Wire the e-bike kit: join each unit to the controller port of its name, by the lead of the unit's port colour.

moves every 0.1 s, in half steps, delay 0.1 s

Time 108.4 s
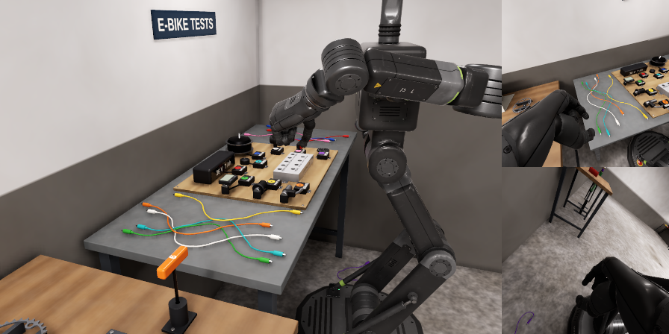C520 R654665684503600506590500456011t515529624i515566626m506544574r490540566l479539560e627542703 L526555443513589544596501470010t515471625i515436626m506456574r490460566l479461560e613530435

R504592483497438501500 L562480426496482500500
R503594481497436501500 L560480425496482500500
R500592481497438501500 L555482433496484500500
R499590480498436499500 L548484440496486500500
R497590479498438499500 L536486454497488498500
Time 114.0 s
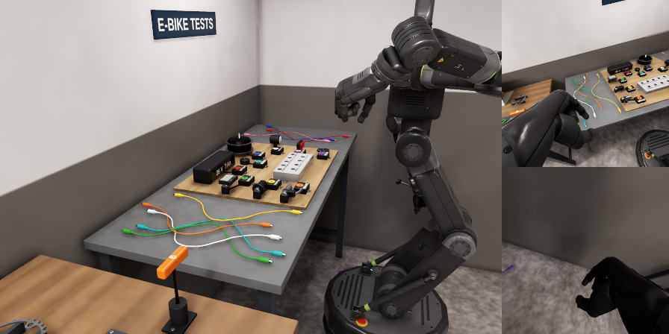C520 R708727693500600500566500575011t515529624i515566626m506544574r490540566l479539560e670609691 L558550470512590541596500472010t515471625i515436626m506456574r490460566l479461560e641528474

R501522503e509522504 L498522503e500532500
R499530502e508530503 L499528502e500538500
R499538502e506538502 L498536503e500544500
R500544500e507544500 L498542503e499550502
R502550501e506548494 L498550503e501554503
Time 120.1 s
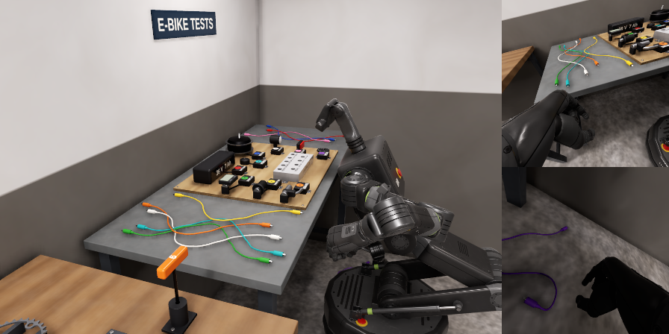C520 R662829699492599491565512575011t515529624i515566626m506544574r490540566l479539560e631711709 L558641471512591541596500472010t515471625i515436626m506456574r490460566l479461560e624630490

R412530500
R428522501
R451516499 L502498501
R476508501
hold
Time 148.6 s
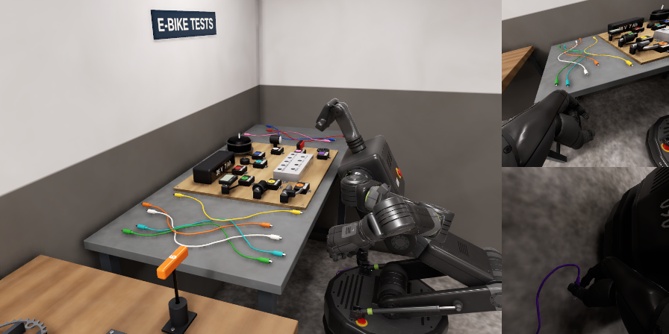C520 R641831694464588530552546428000t541540622i521550622m506544573r490540565l479539559e655703714 L558641471512591541596500472010t515471625i515436626m506456574r490460566l479461560e624630491

R563464517495510497500
R575456520495512497500
R584452521493512496500
R585450519493512496500
R586450522493512496500
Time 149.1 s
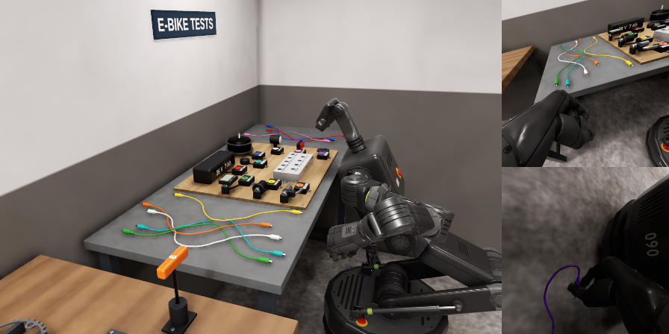C520 R659821699469591529547541422000t541540622i521550622m506544573r490540565l479539559e665692721 L558641471512591541596500472010t515471625i515436626m506456574r490460566l479461560e624630490

R582452520492512497500
R572458518494510498500
R553468513497508498500
R532482506
R511494502498502499500
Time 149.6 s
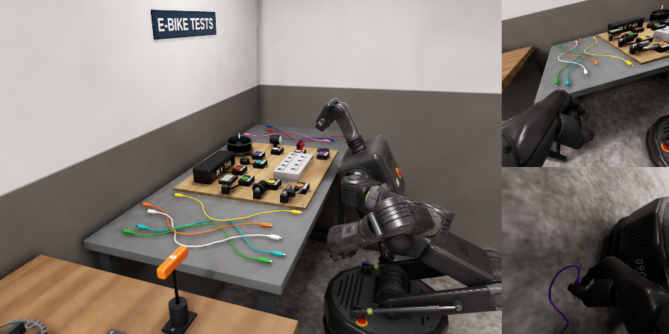C520 R674812702473592528542537417000t541540622i521550622m506544573r490540565l479539559e669684726 L558641471512591541596500472010t515471625i515436626m506456574r490460566l479461560e624630490

R502498501
hold
hold
hold
hold
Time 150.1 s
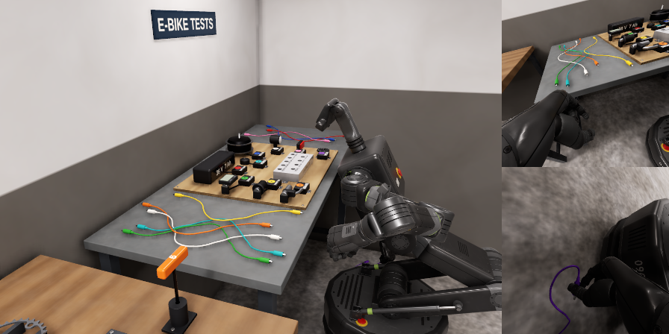C520 R674812702473593527541536417000t541540622i521550622m506544573r490540565l479539559e668684727 L558641471512591541596500472010t515471625i515436626m506456574r490460566l479461560e624630490

hold
hold
R497498501 L500496500
R497492501e500492500 L502490501e502498497
R496484502e499484497 L502482501e504494493
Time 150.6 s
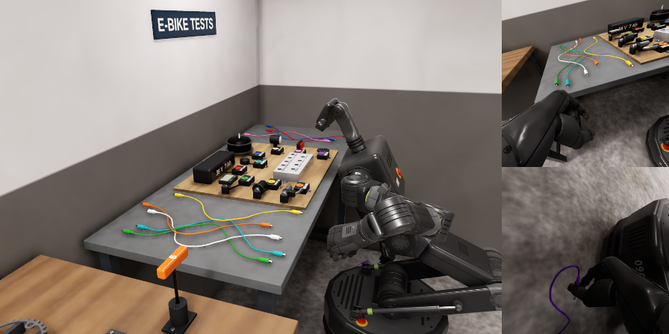C520 R674812702473593527542536417000t541540622i521550622m506544573r490540565l479539559e668683727 L558641471512591541596500472010t515471625i515436626m506456574r490460566l479461560e624630490

R496476502501500503500e498476496 L502474501501500503500e508488488
R497470501e493470496 L503466499e509480487
R497462501e491462496 L503460499e510470485
R497452501e491454499 L500452500e511462483
R498446499e494448498 L499446502e511456483
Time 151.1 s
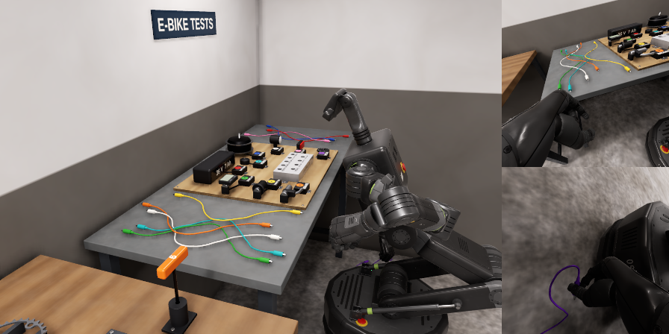C520 R673804703472592527541537417000t541540622i521550622m506544573r490540565l479539559e667675726 L559632470511591541596501472010t515471625i515436626m506456574r490460566l479461560e626625487

R498440499e500442500 L499440502500500500500e509452482
R498444499e496446500 L499444502e510452485
R500450500e489452498 L499450502e510456485
R500456500e482458495 L499454502e511458486
R499452502e484454495 L499450502e511454486
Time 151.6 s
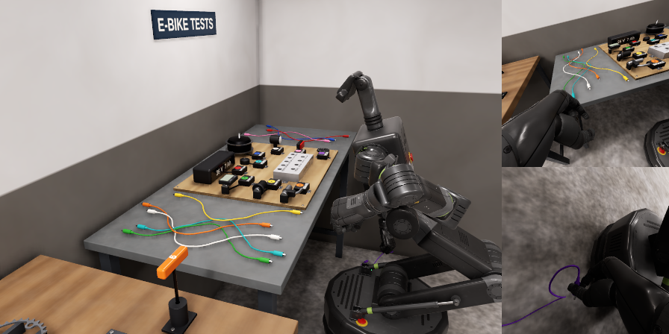C520 R673791703472592527541537417000t541540622i521550622m506544573r490540565l479539559e665662726 L559619470510591541596502472010t515471625i515436626m506456574r490460566l479461560e628614483

R500450500e484452495 L499450502e511452486
R500450500e486452496 L496450502e510452488
R500454500e485456493 L496454502e508456488
R499456502e484456492 L496456502e509456489
R500454500e488454492 L499452502e509456489
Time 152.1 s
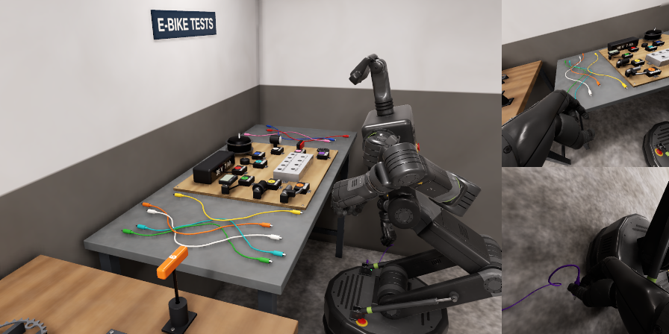C520 R673779703472592527541537417000t541540622i521550622m506544573r490540565l479539559e662651724 L559608470510591541596501472010t515471625i515436626m506456574r490460566l479461560e631602480

R501454498e491456492 L499452502e509454489
R502454501e491454492 L499452502e509454489
R500452500e493454493 L498452503e508454491
R500452500e493454493 L498452503e508454491
R502454501e494454491 L498454503e508454491
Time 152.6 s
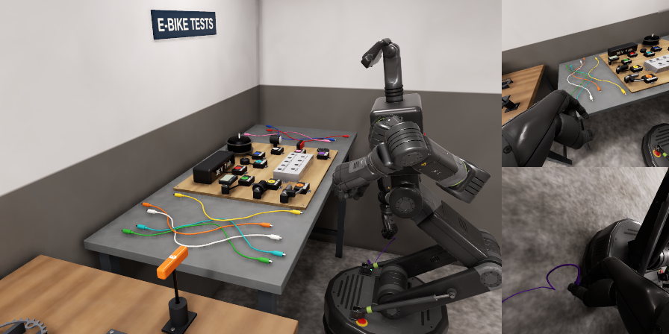C520 R673768703472592527541537417000t541540622i521550622m506544573r490540565l479539559e660640723 L559597470510591541596502472010t515471625i515436626m506456574r490460566l479461560e632591478

R500456500e492456490 L499456502e508454491
R502456501e495456490 L496454502e507454493
R500452500e495454492 L496450502e505452492
R502454501e495454492 L498452503e505452492
R500456500e495456492 L499456502e507454493
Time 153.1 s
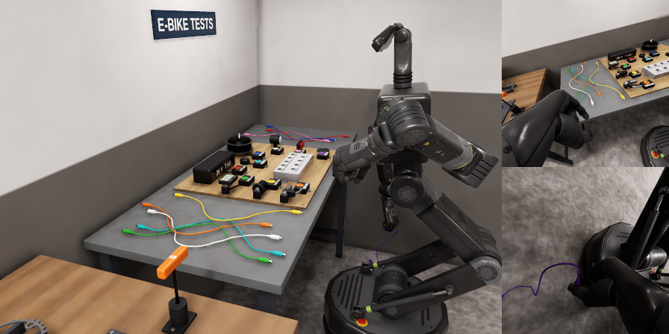C520 R673757703472592527541537417000t541540622i521550622m506544573r490540565l479539559e658629721 L559586470510591541596501472010t515471625i515436626m506456574r490460566l479461560e634580476

R502454501e497454493 L498454503e504454493
R502454501e497454493 L498452503498500499500e504452493
R500456500e497458491 L498456503e506454494
R500454500e497454493 L498452503e506452494
R500452500e499452494 L496450502e505450496
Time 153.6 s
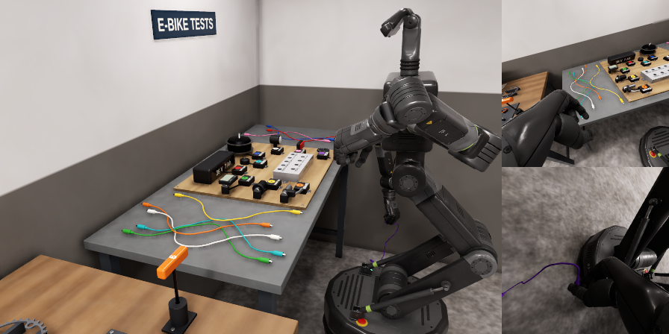C520 R673746702472592527541537417000t541540622i521550622m506544573r490540565l479539559e657618719 L559575470511591541596501472010t515471625i515436626m506456574r490460566l479461560e635568474

R502452501499500497500e499454494 L496450502e505450496
R502452501e499454494 L498452503e505450496
R502454501e497456493 L498454503e507450497
R500456500e497458493 L498456503e505452496
R500456500e499456494 L498454503e504452498
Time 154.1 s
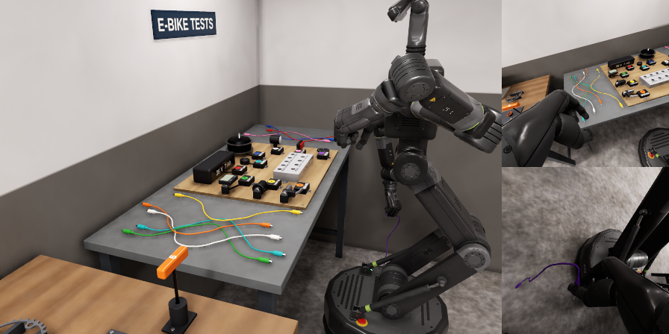C520 R674735702473592527541537417000t541540622i521550622m506544573r490540565l479539559e656607717 L559564470511591541596501472010t515471625i515436626m506456574r490460566l479461560e636556473

R501454503e499456494 L498452503501500498500e504450498
R502454501e499456494 L498452503e504448498
R502456501e497456493 L499454502e506450499
R500460500e497462491 L499460502e507452500
R500468500e495468485 L499466502e509456501
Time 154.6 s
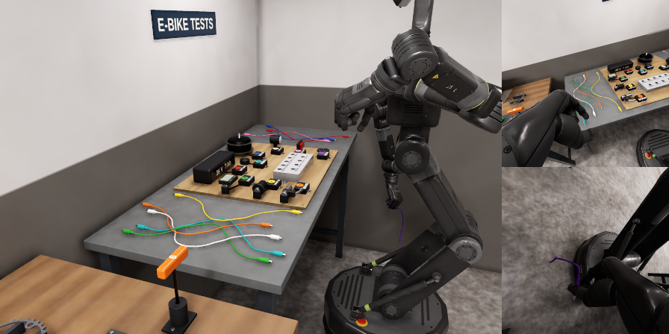C520 R674724702473592527541537417000t541540622i521550622m506544573r490540565l479539559e655596716 L559553470512590541596500472010t515471625i515436626m506456574r490460566l479461560e636544473

R502476501e495476490 L498474503e509466501
R499484502e499484494 L498482503e506476502
R499492502 L498490503
hold
R501498503
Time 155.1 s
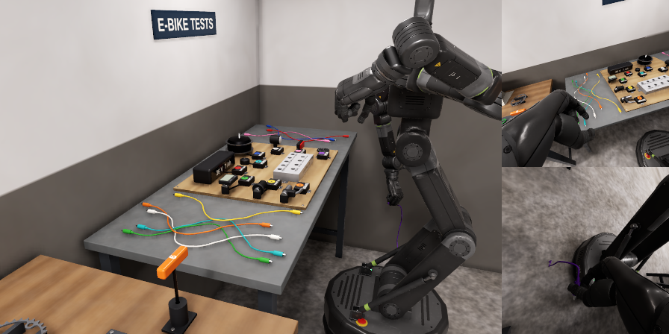C520 R674721702473592527541537417000t541540622i521550622m506544573r490540565l479539559e654593714 L558550470512590541596500472010t515471625i515436626m506456574r490460566l479461560e637539473

hold
hold
hold
hold
hold
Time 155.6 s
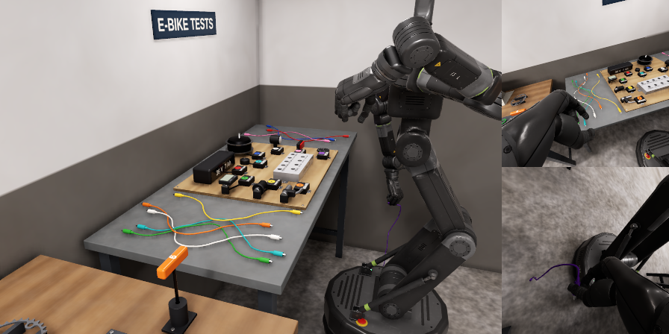C520 R674721702473592527541537417000t541540622i521550622m506544573r490540565l479539559e655593715 L558550470512590541596500472010t515471625i515436626m506456574r490460566l479461560e637539473

hold
hold
hold
hold
hold
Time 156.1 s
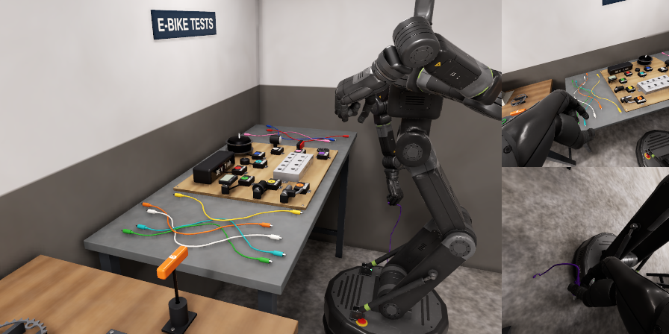C520 R674721702473592527541537417000t541540622i521550622m506544573r490540565l479539559e655593715 L558550470512590541596500472010t515471625i515436626m506456574r490460566l479461560e637539473

hold
hold
hold
hold
hold
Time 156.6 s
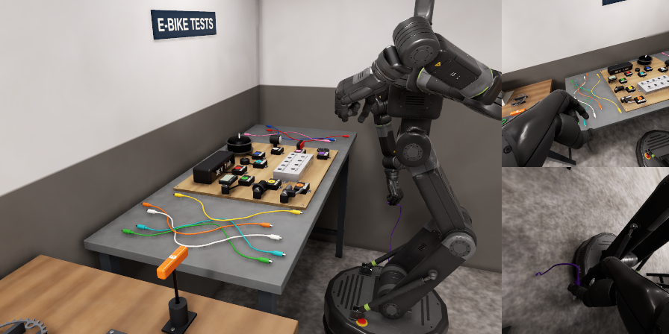C520 R674721702473592527541537417000t541540622i521550622m506544573r490540565l479539559e655593715 L558550470512590541596500472010t515471625i515436626m506456574r490460566l479461560e637539473

hold
hold
hold
hold
hold
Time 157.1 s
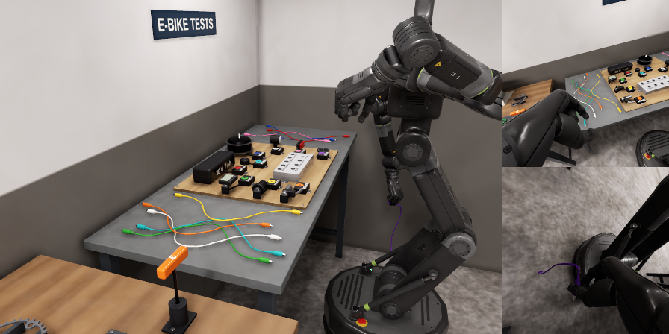C520 R674721702473592527541537417000t541540622i521550622m506544573r490540565l479539559e655593715 L558550470512590541596500472010t515471625i515436626m506456574r490460566l479461560e637539473

hold
hold
hold
hold
hold
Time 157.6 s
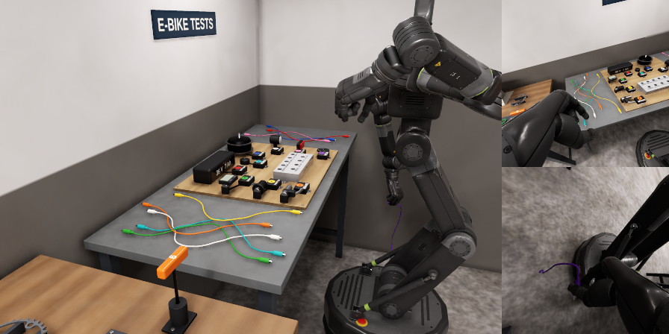C520 R674721702473592527541537417000t541540622i521550622m506544573r490540565l479539559e655593715 L558550470512590541596500472010t515471625i515436626m506456574r490460566l479461560e637539473

hold
hold
hold
hold
hold
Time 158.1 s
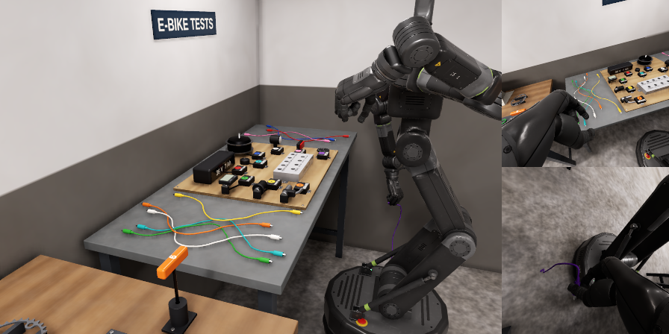C520 R674721702473592527541537417000t541540622i521550622m506544573r490540565l479539559e655593715 L558550470512590541596500472010t515471625i515436626m506456574r490460566l479461560e637539473

hold
hold
hold
hold
hold
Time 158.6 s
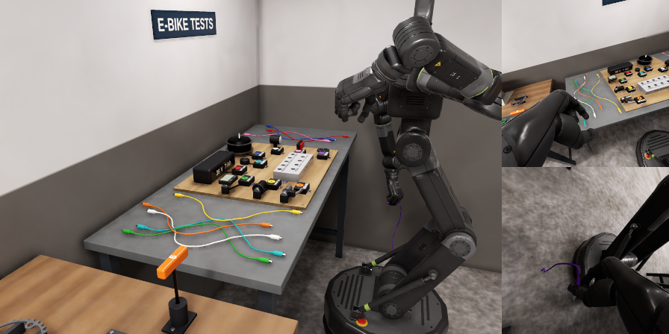C520 R674721702473592527541537417000t541540622i521550622m506544573r490540565l479539559e655593715 L558550470512590541596500472010t515471625i515436626m506456574r490460566l479461560e637539473

hold
hold
hold
hold
hold
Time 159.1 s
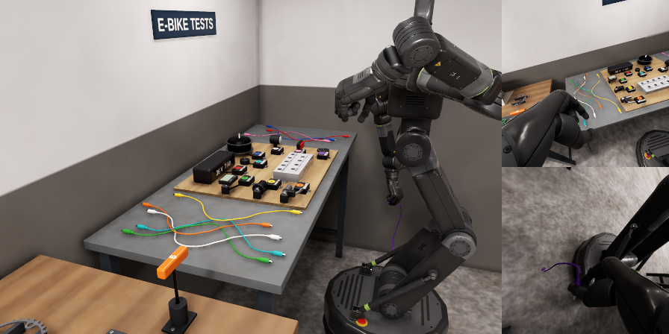C520 R674721702473592527541537417000t541540622i521550622m506544573r490540565l479539559e655593715 L558550470512590541596500472010t515471625i515436626m506456574r490460566l479461560e637539473

hold
hold
hold
hold
hold
hold
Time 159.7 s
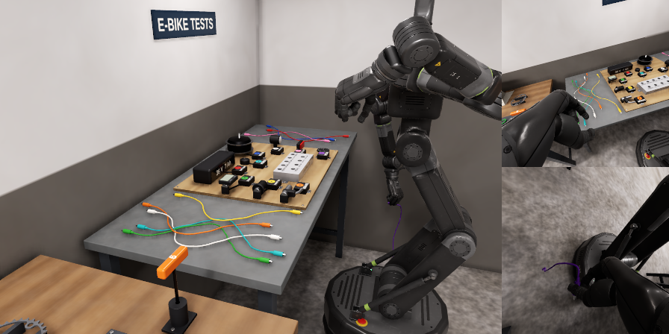C520 R674721702473592527541537417000t541540622i521550622m506544573r490540565l479539559e655593715 L558550470512590541596500472010t515471625i515436626m506456574r490460566l479461560e637539473

R497484501501508498500
R493468503503516499500e540464538
R491460503506520499500e556454543
R490464505504518500500
R489466502503516499500e534466524
